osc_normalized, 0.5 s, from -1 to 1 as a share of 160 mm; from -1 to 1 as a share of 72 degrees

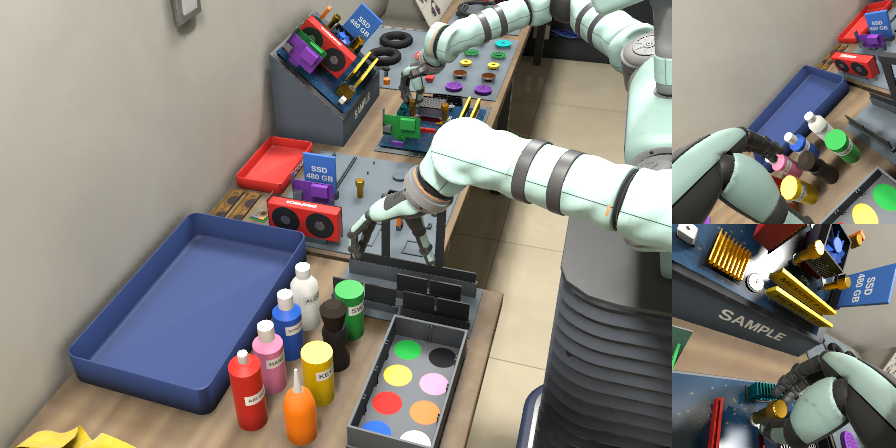R 604 -384 64, -1 -1 -100, 76 -65 0, 23, tips 13 22 104, 20 57 105, 5 57 106. L 424 407 234, -6 0 -100, -100 -1 6, 81, tips 13 10 103, 18 -89 104, 3 -90 105. Base. Camera 216 1151 841, 30 -76 -58, -94 -34 -4

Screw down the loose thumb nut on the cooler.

[-0.014, 0.005, -0.003, 0.002, 0.008, 0.784, 0.51, 0.000, 0.018, 0.000, 0.000, -0.014, 0.000, 0.000, -0.025, -0.006, 0.000, 0.000, 0.000, 0.000, 0.000, 0.000, -1.00, 0.000, 0.000, 0.000, 0.000, 0.000, 0.000, 0.000, 0.000, 0.000, 0.000, 0.000, 0.000]
